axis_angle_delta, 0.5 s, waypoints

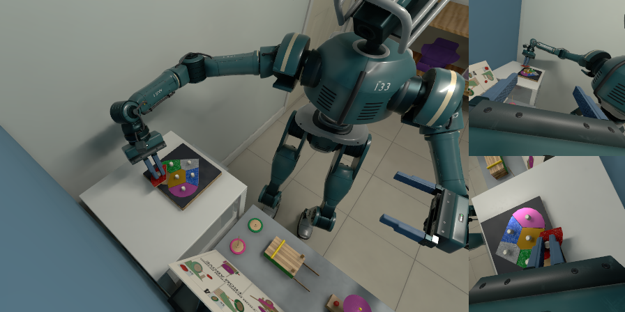R 507 -459 955, 19 42 -89, 90 -43 -1, 12. L 436 135 1155, -15 -99 -7, -99 15 4, 110. Base. Camera 814 -81 1619, -56 -23 -79, -42 91 3

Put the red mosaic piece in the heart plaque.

right position: -1.7 -1.0 0.0; rotation: 0.01 -0.01 1.00 22.1; gripper: 0.0
left position: 0.0 0.0 0.0
base: 0.0 0.0 0.0
